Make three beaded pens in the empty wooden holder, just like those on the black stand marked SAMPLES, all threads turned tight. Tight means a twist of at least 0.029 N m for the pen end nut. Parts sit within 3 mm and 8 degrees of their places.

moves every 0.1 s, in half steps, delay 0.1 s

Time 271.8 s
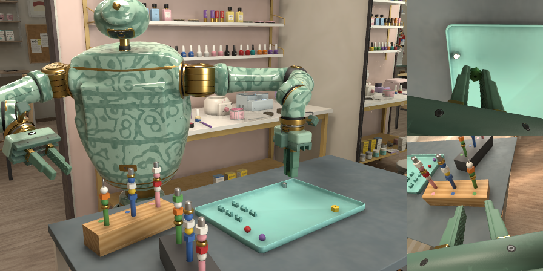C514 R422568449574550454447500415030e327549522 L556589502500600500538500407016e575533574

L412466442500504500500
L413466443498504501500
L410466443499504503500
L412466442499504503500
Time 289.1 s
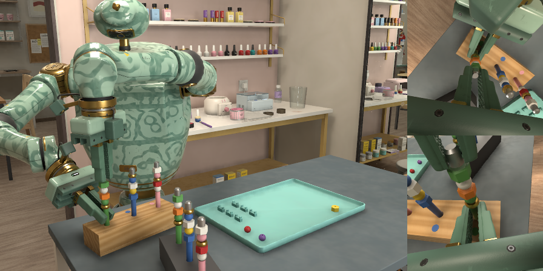C514 R450587432573550454447501415010e359558509 L448566432500600500550500587011e489517493

R501502502 L497502499498598501500
L497500499498596501500
L498500501498596501500
L498502501499596503500
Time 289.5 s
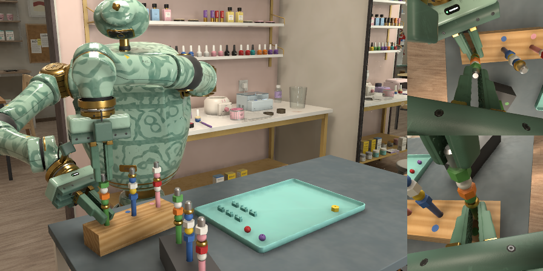C514 R450587432573550454447501415010e359558509 L448566432500600500594500534011e488520493

L498502501499596503500e497496499
L498500501500596500500
L498500501498578501510
L498502501498540501500
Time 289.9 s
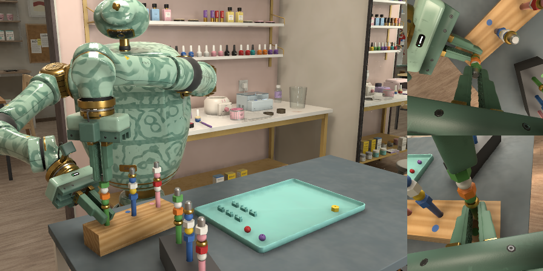C514 R450587432573550454447501415010e359558509 L448566432500600500594500467012e487521493

hold
hold
hold
L502502503
L502500506500478500500
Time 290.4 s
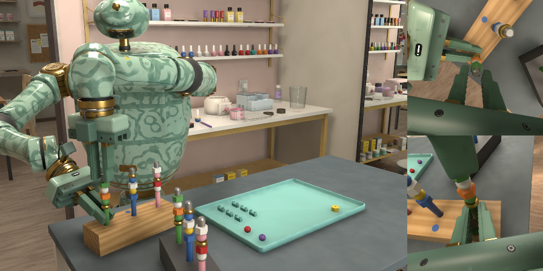C514 R450587432573550454447500415010e359558509 L448566432500600500591500458021e488522492

L501500504500438500500
L501500502502410499500
L501502502502398499500
L499502503500398500500
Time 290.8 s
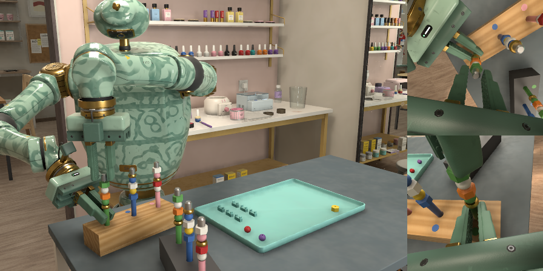C514 R450587432573550454447500415010e359558509 L448566433500600500600500503021e489521493

L499500503499398498500
L501500502500418500500
L501502502500460500500
L501502502
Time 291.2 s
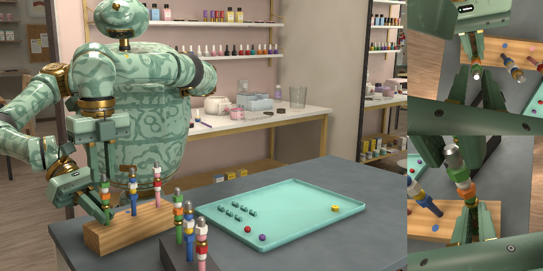C514 R450587432573550454447500415010e359558509 L448566433500600500579500561021e489519493

L498502501500500500500
L498500501
hold
L501500502500500500479
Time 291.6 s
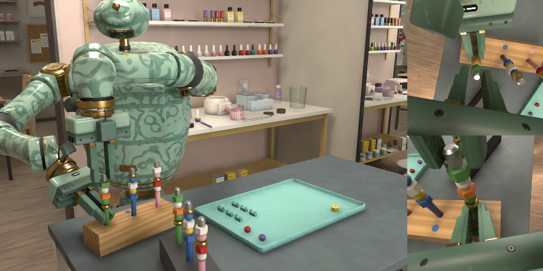C514 R450587432573550454447500415010e359558509 L448566433500600500578500562021e488519493

L501502502
hold
hold
L501502502500524500500
L501502502498564501500
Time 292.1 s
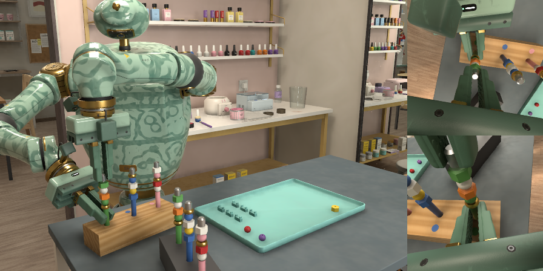C514 R450587432573550454447501415010e359558509 L448566433500600500578500562011e488519493

L501502502498596501500
L501502502500606500500
L500502500500606500500e493502500
L500502500500608500500
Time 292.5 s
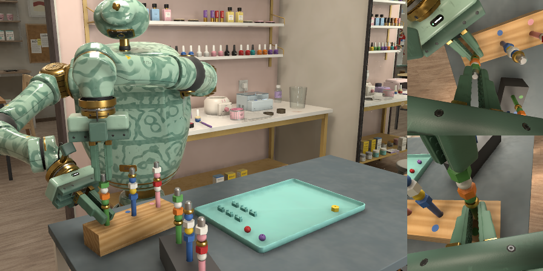C514 R450587432573550454447501415010e359558509 L448566433500600500600500509011e489521492

L500502500498608501500
L500502500498610501500
L501502502498608501500
L500502500500608500500
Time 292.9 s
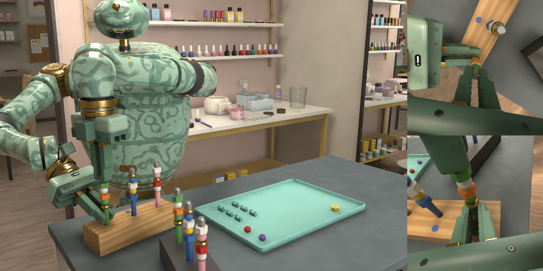C514 R450587432573550454447501415010e359558509 L448566433500600500577500436011e489523492

L500502500500608500500
L500502500498608501500
L500502500498608501500e501500502
L501502502498606501500
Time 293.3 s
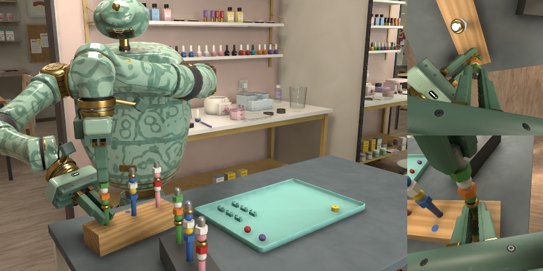C514 R450587432573550454447501415010e359558509 L448566433500600500509500400011e488526492

L498502501498608501500
L498502501498608501500
L500502500500606500500
L500502500500608500500
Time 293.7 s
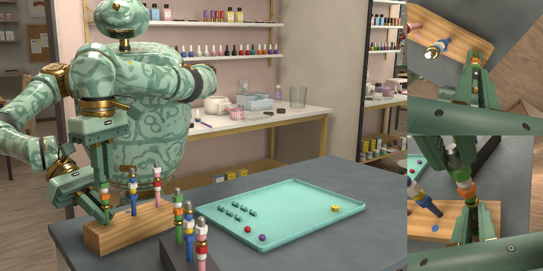C514 R450587432573550454447501415010e359558509 L448566433500600500437500422011e488527492

L500502500498610501500
L500502500499608503500
L500502500499606503500
L500502500498608501500
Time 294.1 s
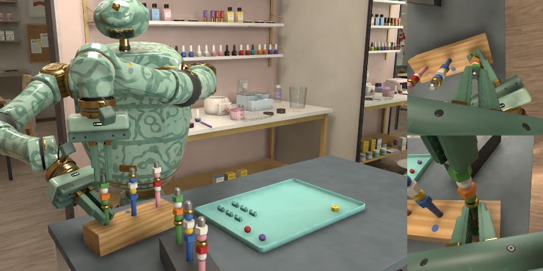C514 R450587432573550454447501415010e359558509 L448566433500600500401500488011e487530492

L500502500498608501500
L500502500500610500500e495496503
L498502501498608501500
L500502500498610501500
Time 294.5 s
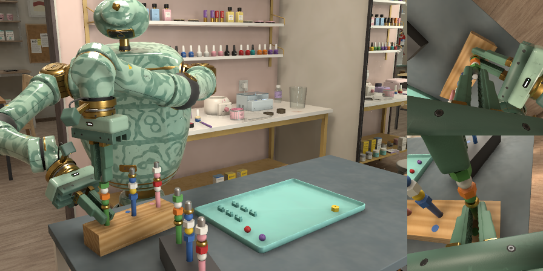C514 R450587432573550454447501415010e359558509 L448566433500600500421500561011e486531492

L501502502498586501510
L501502502500542500500
hold
hold
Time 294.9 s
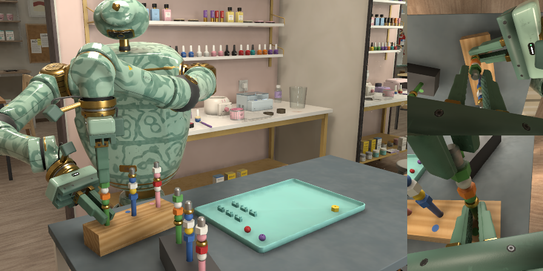C514 R450587432573550454447501415010e359558509 L448566433500600500468500595021e486533492

L498502501499476498500
L498502501499434498500
L498500501500402500500
L501500502500392500500
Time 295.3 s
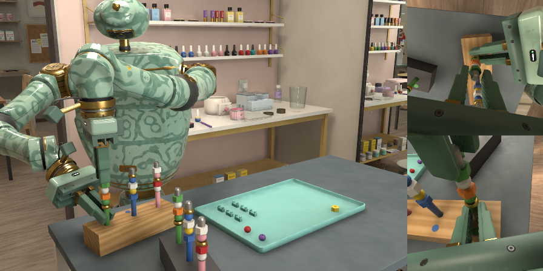C514 R450587432573550454447500415010e359558509 L448566433500600500450500586021e485532492

L501500502500390500500
L501502502499390498500
L501502502499390498500
L499502503500390500500
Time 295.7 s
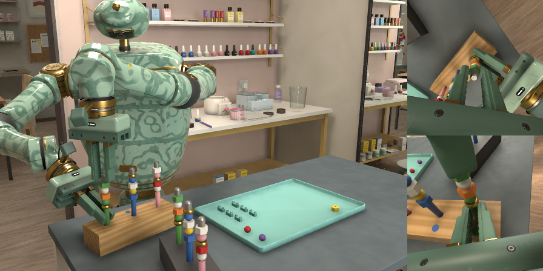C514 R450587432573550454447500415010e359558509 L448566433500600500403500526021e486531492

L501500502500390500500
L500500500500390500500
L500500500502390499500e501476504
L499502503502392499500
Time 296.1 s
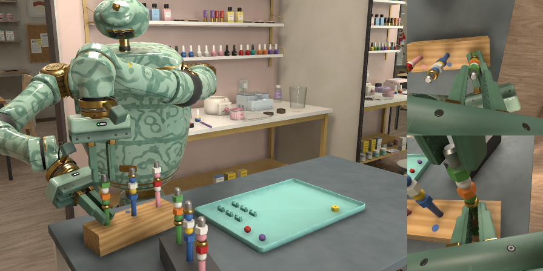C514 R450587432573550454447500415010e359558509 L448566433500600500414499449021e488529492

L499500503499390498500
L499502503499390498500
L501502502500390500500
L501502502500390500500
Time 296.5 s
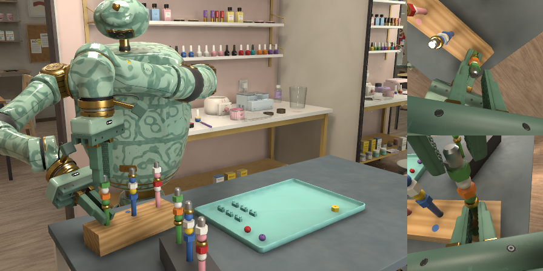C514 R450587432573550454447500415010e359558509 L448566433500600499475500403021e488526492

L501500502502392499500
L499500503502392499500
L499500503500390500500
L501502502500390500500
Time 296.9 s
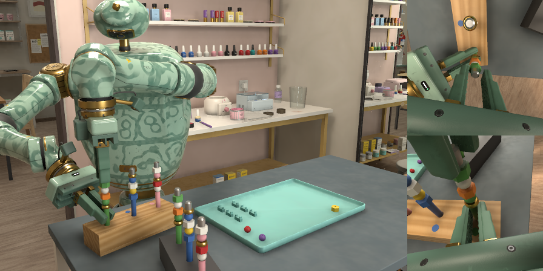C514 R450587432573550454447500415010e359558509 L448566433500600500551500414021e488524492

L501502502500390500500
L498502501500390500500e497476502
L499500503499392498500
L501500502502392499500
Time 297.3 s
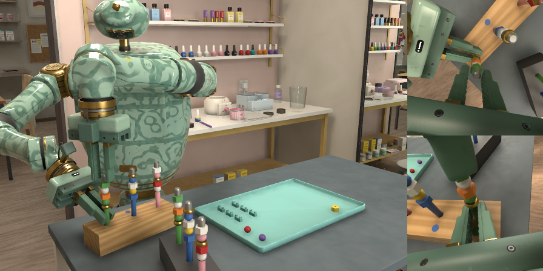C514 R450587432573550454447500415010e359558509 L448566433500600500597500477021e489522492

L501502502502392499500
L498502501500390500500
L499500503499414498500
L501500502500454500500
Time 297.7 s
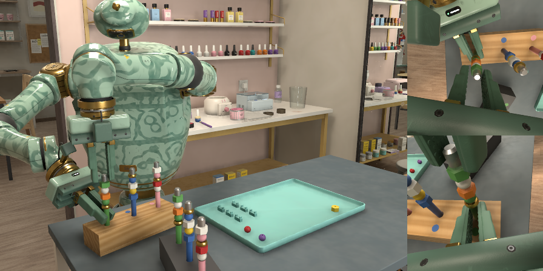C514 R450587432573550454447500415010e359558509 L448566433500600500586500551021e488519493

hold
hold
hold
L501502502500500500479
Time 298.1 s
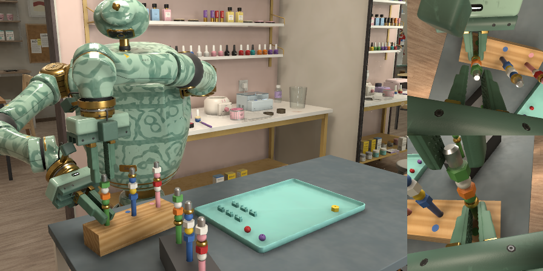C514 R450587432573550454447500415010e359558509 L448566433500600500574500568021e488519493

hold
hold
hold
L499502503500524500500
L499502503498568501500
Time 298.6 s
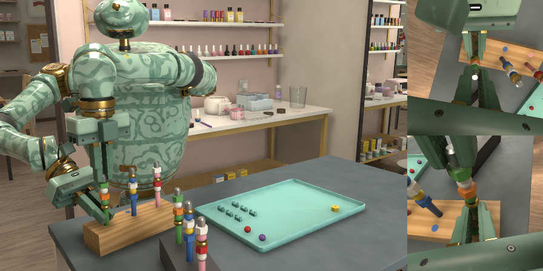C514 R450587432573550454447501415010e359558509 L448566433500600500573500568011e488519493

L501502502498600501500
L501502502500610500500
L500502500500612500500e493502500
L498502501498612501500
